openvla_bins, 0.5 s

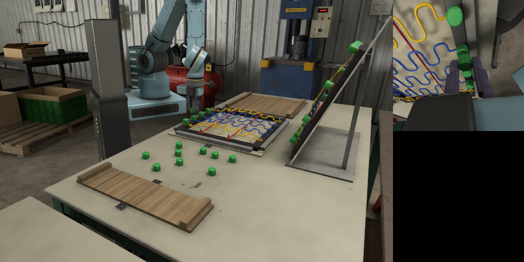R -5 -94 1094, 0 94 35, -85 -19 49, 21. Base. Camera 375, 0 -93 -36

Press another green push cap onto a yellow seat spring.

178 101 200 128 128 128 0 128 128 128
